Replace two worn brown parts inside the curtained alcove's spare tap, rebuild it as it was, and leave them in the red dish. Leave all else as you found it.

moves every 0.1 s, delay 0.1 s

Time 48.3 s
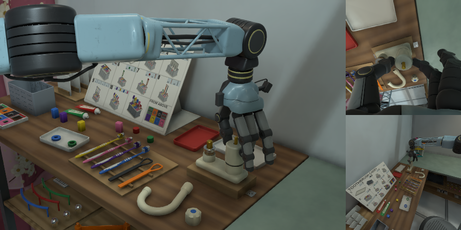C525 R540636496500600500561500421041t500467675i530595676m500531677r470595676e446550430

R499499500499456500500
R499499500499456500500
R500499500500457500500
R500499500500460500500
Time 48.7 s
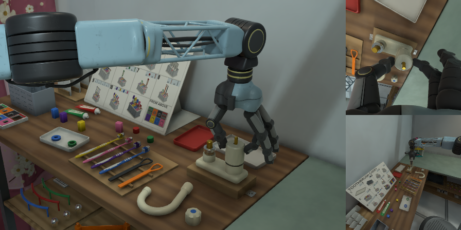C525 R540636496500600500596500472041t500467675i530595676m500531677r470595676e446553429

R500500500500466500500
R500500500500479500500
R500499500500491500500
hold
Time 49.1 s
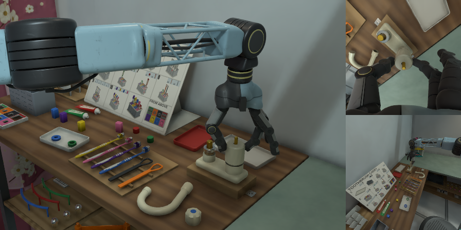C525 R540636496500600500600500505041t500467675i530595676m500531677r470595676e447554429

hold
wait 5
R500499500500501500500t500519494m500471490
R500499500500502500500t500502500m500497500
R500499500500503500500t500499500m500500501
